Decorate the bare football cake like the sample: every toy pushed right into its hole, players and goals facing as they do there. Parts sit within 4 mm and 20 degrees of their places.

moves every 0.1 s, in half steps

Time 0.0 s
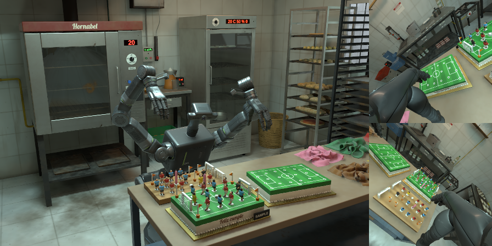C515 R471602660500600500554500416096t515488623i521606624m504606625r487607622l472604602e414614705 L591622671500600500446500584096t515512623i521394624m504394625r487393622l472396602e600621751

R501498503 L501498503
E509507
E533524
E566549
E601575
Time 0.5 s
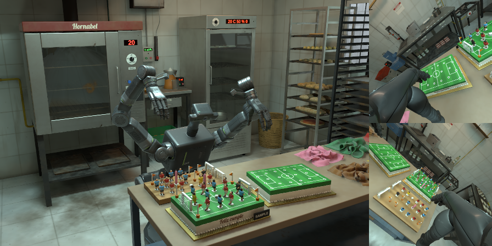C515 R471603660500600500554500416096t515488623i521606624m504606625r487607622l472604602e415614705 L591622671500600500446500584096t515512623i521394624m504394625r487393622l472396602e600621751

L500498504 E627595
E640604
E637602
E618588
E587565
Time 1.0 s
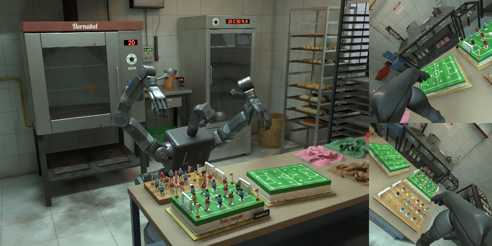C515 R471603660500600500554500416096t515488623i521606624m504606625r487607622l472604602e415614705 L591622672500600500446500584096t515512623i521394624m504394625r487393622l472396602e600621751

hold
hold
hold
hold
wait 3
R499494504 L499496504
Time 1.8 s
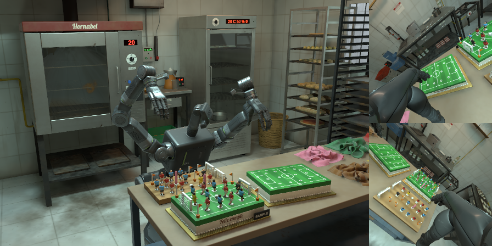C515 R471603660500600500554500416096t515488623i521606624m504606625r487607622l472604602e414614705 L591622672500600500446500584096t515512623i521394624m504394625r487393622l472396602e600621751

R498486507e497490505 L498486507e500498494
R497476509497500499500e493476511 L496472508497500499500e499492490
R496462512e489460516 L497460509e495480491
R497454511e489448516 L497452509e492470494
R499446509e491438518 L500446506e486462496
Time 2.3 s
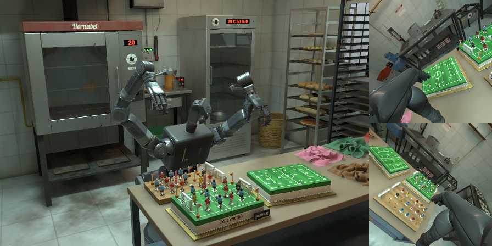C515 R470596662501600499554499416096t515488623i521606624m504606625r487607622l472604602e413607708 L590615673501600499446501584096t515512623i521394624m504394625r487393622l472396602e599617750

R499440504e495432516 L501440504e479456494
R501440502e497432516 L501440502e478454497
R503442501e497434516 L501442502e479454500
R501448504e492438515 L501448502e484454503
R501448504e492438515 L501448504e484454503
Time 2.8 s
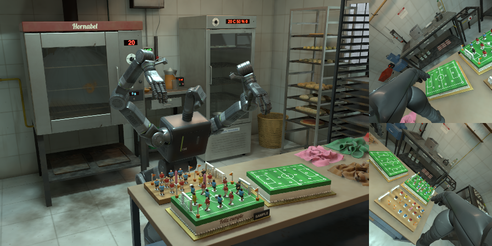C515 R470582662501600499554499416096t515488623i521606624m504606625r487607622l472604602e412591712 L589601673501600499446501584096t515512623i521394624m504394625r487393622l472396602e594606750

R501448502e491440513 L501448504e482454503
R502448501e495440512 L502450501e482454503
R502450501e495442512 L502452501e482454503
R502452501e493442512 L502454501e483454505
R502452501e495444512 L502452501e483456505
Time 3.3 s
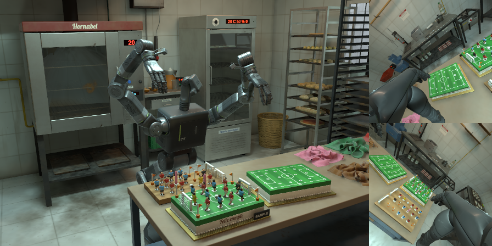C515 R470570662501600499554499416096t515488623i521606624m504606625r487607622l472604602e410576715 L590589673501600499446501584096t515512623i521394624m504394625r487393622l472396602e590594750

R502450501e497444511 L501452502e480454502
R502450501e498444509 L501450502e480454502
R502450501e498444509 L502452501e480454502
R502452501e498446509 L502454501e482456501
R502454501e498448509 L502456501e482458501
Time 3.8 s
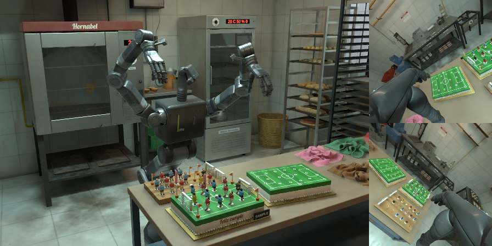C515 R470559662501600499554499416096t515488623i521606624m504606625r487607622l472604602e410562717 L590578673501600500446501584096t515512623i521394624m504394625r487393622l472396602e585583751

R502454501e500448506 L502454501e482456501
R502454501e500448506 L502456501e479456500
R502454501e500450506 L502456501e481456499
R502454501e502450506 L502458501e479456500
R502458501500500500500e501452504 L504460501500500500500e481460499
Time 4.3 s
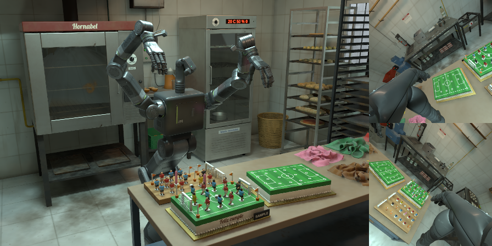C515 R470549661501600499554499416096t515488623i521606624m504606625r487607622l472604602e410550719 L590568672501600500446501584096t515512623i521394624m504394625r487393622l472396602e580572751

R504462501e499454504 L502464499e484464496
R504468501e495456504 L504470501e495470495
R504478501501500502500e494466502 L502478501500500500500e499480496
Re496482499 L502490501e498494494
R502496501 L502498501
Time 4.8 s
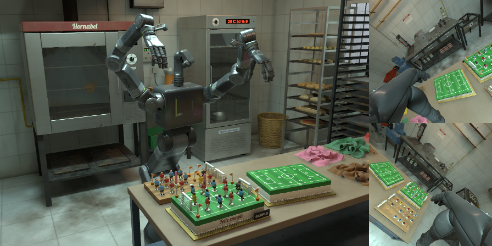C515 R471543660500600500554500416096t515488623i521606624m504606625r487607622l472604602e409541720 L590562672500600500446500584096t515512623i521394624m504394625r487393622l472396602e578566750

hold
hold
hold
hold
B501500498
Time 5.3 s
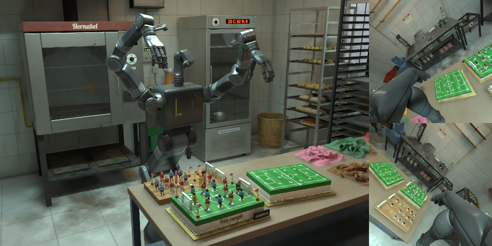C515 R471543660500600500554500416096t515488623i521606624m504606625r487607622l472604602e410541720 L591562671500600500446500584096t515512623i521394624m504394625r487393622l472396602e578567750

B503499491
B507498479
B511497465
B515497453
B518496442
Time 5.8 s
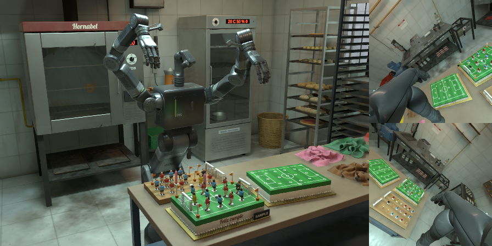C515 R461542659500600500546500411096t515488623i521606624m504606625r487607622l472604602e405541723 L581562659500600500454501589096t515512623i521394624m504394625r487393622l472396602e576567738

B521495434
B523493427
B525493422
B525493420
B525493419
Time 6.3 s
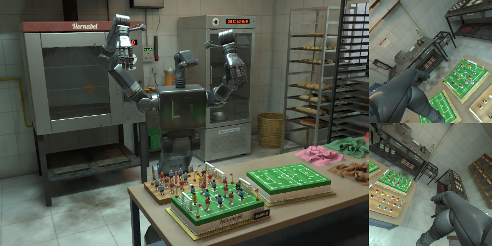C515 R432543659500600500521500402096t515488623i521606624m504606625r487607622l472604602e395541736 L548562628500600500479500598096t515512623i521394624m504394625r487393622l472396602e564567706

B524493422
B524493425
B522494432
B519495441
B515496451
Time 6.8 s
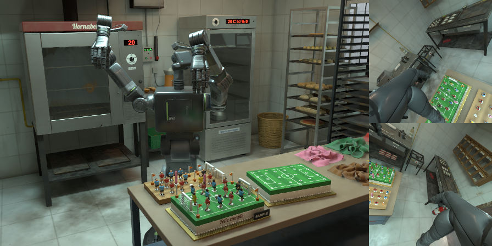C515 R405543665500600500496500400096t515488623i521606624m504606625r487607622l472604602e389541750 L509562606501600500504500600096t515512623i521394624m504394625r487393622l472396602e544567678

B512497462
B508499475
B504500487
hold
hold
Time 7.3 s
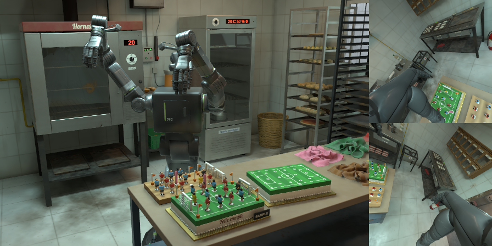C515 R397542670500600500488500401096t515488623i521606624m504606625r487607622l472604602e388541755 L496562602500600500512500599096t515512623i521394624m504394625r487393622l472396602e537567670

hold
hold
hold
hold
hold
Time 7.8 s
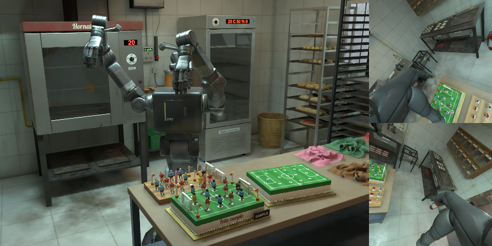C515 R397543670500600500488500401096t515488623i521606624m504606625r487607622l472604602e388541755 L496562602500600500512500599096t515512623i521394624m504394625r487393622l472396602e536567670

hold
L503498502
Li501500500r500505501
Lm501500500r500528499l501515506
R502498501 Li502500500m502500500r501560478l505546502
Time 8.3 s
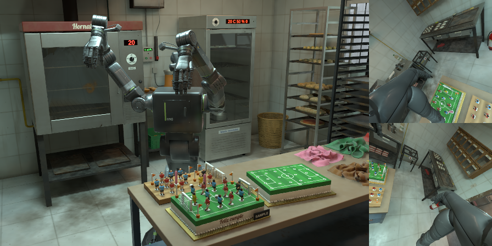C515 R397542670500600500488500401096t515488623i521606624m504606625r487607622l472604602e388541755 L496562602500600500512500599096t515512623i522395624m504394625r487403623l472399604e536567670

Lr502558452l507563477
Lr504534448l506547454
Ll503518458
Lr500500488l500500480
Ll501500496
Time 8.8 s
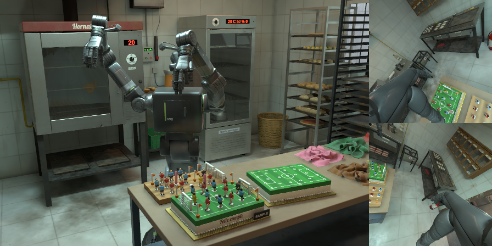C515 R397543670500600500488500401096t515488623i521606624m504606625r487607622l472604602e388541754 L496562602500600500512500599096t515512623i523394624m506394625r490460567l478461563e536567670

L502500501l501500498
L494510501501496498500
L481534499506492495500
L465564498511484491500l500500499e471520497
L452596496514476487500l500500499e464528492
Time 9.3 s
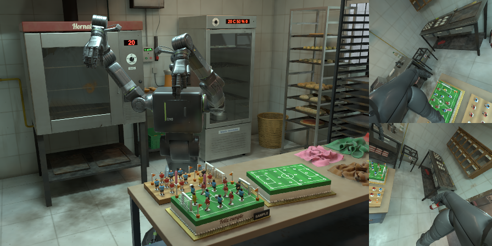C515 R397542670500600500488500401096t515488623i521606624m504606625r487607622l472604602e387541754 L494566602502600502509498600096t515512623i523394624m506394625r490460566l479461561e533569670

L442620496512470482500e452538492
L438636501512466479500e441546494
L441646508509464477500e437552493
L448648513504462476500e441554498
L457638517500464476500e440552502
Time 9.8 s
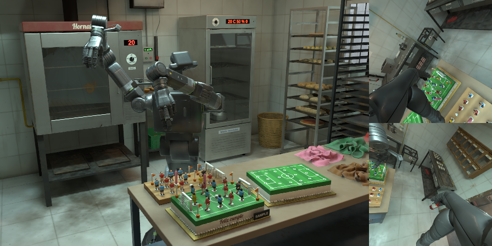C515 R396543670500600500488500401096t515488623i521606624m504606625r487607622l472604602e388541754 L479601603518597515478490597096t515512623i523394624m506394625r490460566l479461560e520580668

L466624521497468476500e442548506
L475604522493474478500e452544506
L482580519492480483500e464534509
L490552515492486490500
L497526508496492495500
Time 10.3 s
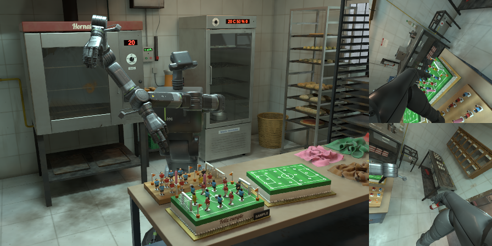C515 R397542670500600500488500401096t515488623i521606624m504606625r487607622l472604602e388541755 L472624607530594515457499590096t515512623i523394624m506394625r490460566l479461560e510589669

L502508504
hold
hold
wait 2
L504494505
hold
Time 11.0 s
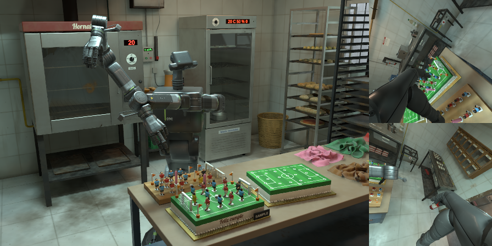C515 R397543670500600500488500401096t515488623i521606624m504606625r487607622l472604602e387541755 L472626607531594515456500590096t515512623i523394624m506394625r490460566l479461560e510590669

hold
hold
L503524502t500498500i501505501m500502500
L503554502t500493501i501510501m500507500
L504584501t500489501i500514501m500512500
L506596499t500486501i500512500m500512500
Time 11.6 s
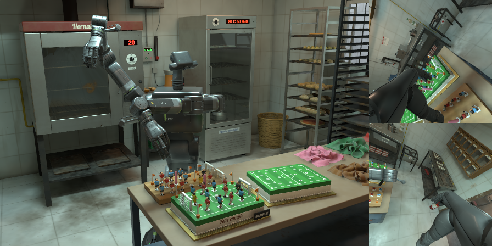C515 R397543670500600500488500401096t515488623i521606624m504606625r487607622l472604602e387541755 L473634607531594515456500590088t515506624i524405626m506401625r490460566l479461560e513594667

L503606499t500488500i500511500m500512500
L502606501t500489500i500511500m500512500e505554493
L503594502t500488500i500512500m500512500e501546496
L503580502t500487500i500512500m500512500e501540498
L503558502t500489500i500512500m500512500e497532501
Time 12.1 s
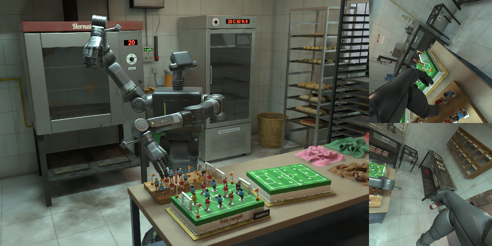C515 R397543670500600500488500401096t515488623i521606624m504606625r487607622l472604602e388541754 L473658607531594515456500590049t515486624i524423626m506420625r490460566l479461560e514606665

L502542501t500490500i500506500m500512500
L502522501t500491500i500506500m500505500
L501514503t500497500i500503500m500505500
Lt500497500
Lt500497499i500503499m500503499r500500499l500500499
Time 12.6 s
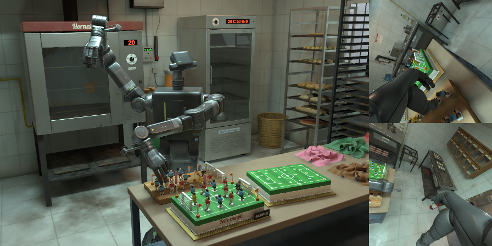C515 R397543670500600500488500401096t515488623i521606624m504606625r487607622l472604602e388541755 L473665607531594515456500590028t515476625i524433626m506432625r490460566l479461560e513610666

Lt500498500i500500499m500501500
Li500499500
hold
Ll501500500
Lr500500501
Li500501500
hold
L503506502t500495500i500505500m501505500
L502522504499496502500i500505500
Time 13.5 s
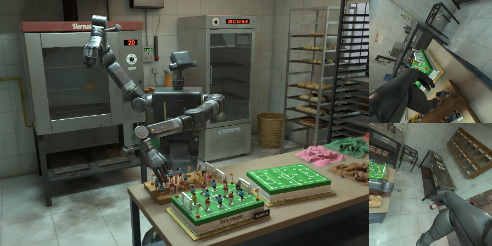C515 R397543670500600500488500401096t515488623i521606624m504606625r487607622l472604602e388541754 L473665607531594515456500590024t515473625i524434625m506434625r490460566l479461559e513610666

L502534504t500495500i500505500m500505500
L501534503t500495500i500505500m500506500
L502524501t500496500i500505500m500505500
L501514503t500495500i500505500m500506500
Lt500499500i500506500m500501500
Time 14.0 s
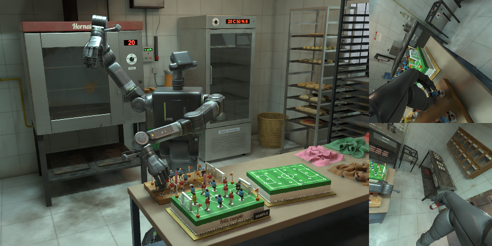C515 R397543670500600500488500401096t515488623i521606624m504606625r487607622l472604602e388541754 L473672607530594515454500589010t515466625i524441626m507442626r490460566l479461559e512615666

Lt500497499i500502499m500502499
Lt501490496i499504498m499504497r500499498l500500499
L502500501t502483494i498506497m499507496r500500497l500500497
L502498501t502482493i498508497m499508496r500500497
L502494501t501483494r500500497l501500497
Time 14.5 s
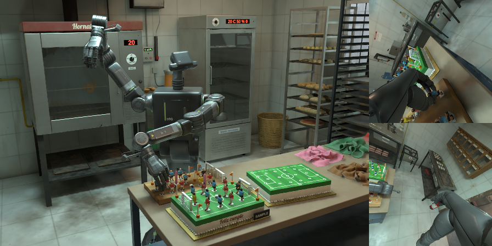C515 R397543670500600500488500401096t515488623i521606624m504606625r487607622l472604602e388541754 L473672607530594515454500589007t515465624i524442625m506443625r490460564l479461557e512615666

L503488502r500500497
L503476502t501484495r500500497l501499498
L503462502r500500497l500499498
L502448501
L508438503500502500500r500499497l500500498
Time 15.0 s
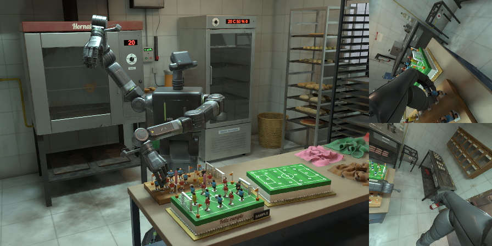C515 R397543670500600500488500401096t515488623i521606624m504606625r487607622l472604602e388541755 L473666607530594515454500589007t515464624i524442625m506443625r490460560l479460554e513612666

L520430506500506500500e537456484
L541430511500514500500e576452475
L567430519500524500500m500508497r500499498l500499499e614450469
L593438527502536501500e649454471
L613448534502544501500
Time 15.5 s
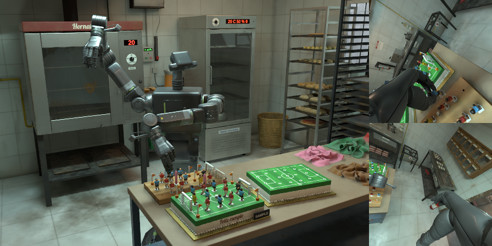C515 R397543670500600500488500401096t515488623i521606624m504606625r487607622l472604602e388541754 L483650610532594510468501595007t515464624i524442625m506442625r490459557l479459552e534601660

L626460539503548499500r499498499l500499499
L631466539502552501500
L634474539503552499500e681484540
L634482539502552501500e679492560
L634490539500552500500e671500579
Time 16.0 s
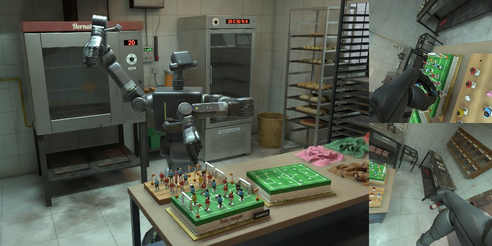C515 R397542670500600500488500401096t515488623i521606624m504606625r487607622l472604602e387541755 L514643618533594497510500600007t515464624i524442625m506442625r490457556l478458551e577596666

L635498540502554501500
L635498540503554499500
L637504541503552499500
L635506540500552500500
L635510537500552500500
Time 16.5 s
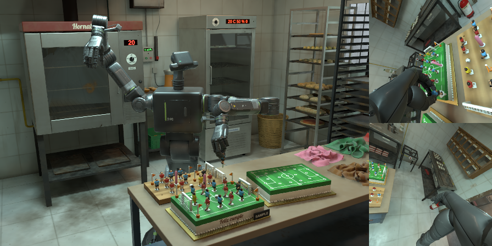C515 R397542670500600500488500401096t515488623i521606624m504606625r487607622l472604602e387541754 L546644627529594484552499585007t515464624i524442625m506442625r490457556l478458551e614602695

L635510537500552500500
L636514535501552498500
L633514536501552498500
L636516535501554498500
L627514534500552500500
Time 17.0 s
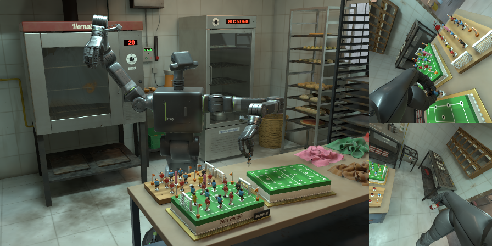C515 R397542670500600500488500401096t515488623i521606624m504606625r487607622l472604602e387541754 L579647636519594473583499556007t515464624i524442625m506442625r490457556l478458551e627607727

L612514528500546500500
L585516522501536498500
L557516515501526498500
L532514507501514498500
L513512502501506498500
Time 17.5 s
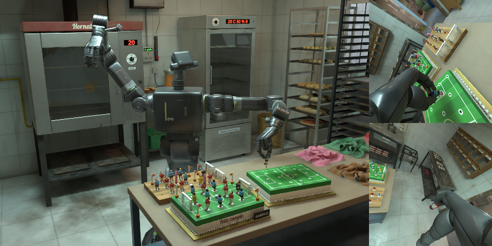C515 R398542670500600500488500401096t515488623i521606624m504606625r487607622l472604602e387541754 L597650641511594469595499532007t515464624i524442625m506442625r490457556l478458551e628608736

L500510500
L496508499
L497506498
hold
hold
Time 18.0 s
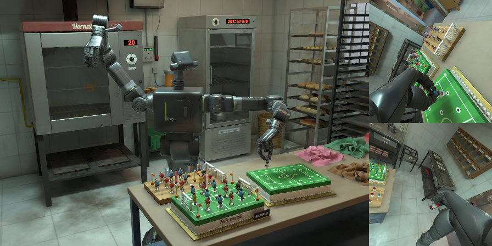C515 R397542670500600500488500401096t515488623i521606624m504606625r487607622l472604602e387541755 L598653641511595469595499531007t515464624i524442625m506442625r490457556l478458551e628608736

hold
hold
hold
hold
hold
L495500497
L493500495
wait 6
